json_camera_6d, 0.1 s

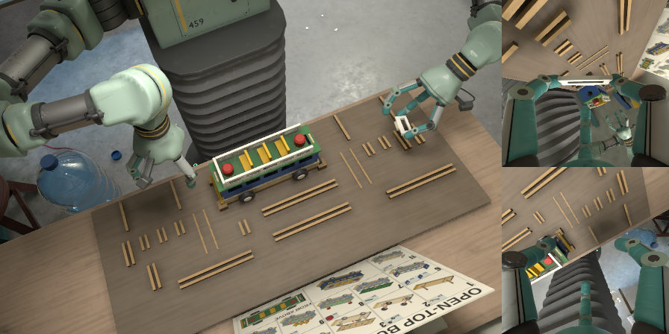R -166 1 783, 0 47 88, -79 -54 29, 98, tips 0 -57 146, 49 28 147, -49 29 147. L 348 -114 897, -58 59 56, 33 80 -50, 71, tips 0 48 147, 40 -25 147, -31 -18 146. Base. Camera 914, -9 -44 -89
{"right": {"position": [-0.166, 0.001, 0.783], "rotation": [-0.613, 0.699, -0.369, -0.790, -0.540, 0.290], "gripper": 0.098, "thumb": [0.000, -0.057, 0.146], "index": [0.049, 0.028, 0.147], "middle": [-0.049, 0.029, 0.147]}, "left": {"position": [0.348, -0.114, 0.897], "rotation": [0.741, 0.111, 0.662, 0.330, 0.799, -0.503], "gripper": 0.071, "thumb": [0.000, 0.048, 0.147], "index": [0.040, -0.025, 0.147], "middle": [-0.031, -0.018, 0.146]}, "base": [0.000, 0.000, 0.000]}

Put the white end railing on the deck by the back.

{"right": {"position": [-0.166, 0.001, 0.783], "rotation": [-0.613, 0.699, -0.369, -0.790, -0.540, 0.290], "gripper": 0.099, "thumb": [0.000, -0.058, 0.146], "index": [0.050, 0.029, 0.147], "middle": [-0.049, 0.029, 0.147]}, "left": {"position": [0.334, -0.117, 0.887], "rotation": [0.797, 0.290, 0.530, 0.149, 0.756, -0.638], "gripper": 0.058, "thumb": [0.000, 0.043, 0.146], "index": [0.036, -0.018, 0.146], "middle": [-0.034, -0.019, 0.146]}, "base": [0.000, 0.000, 0.000]}
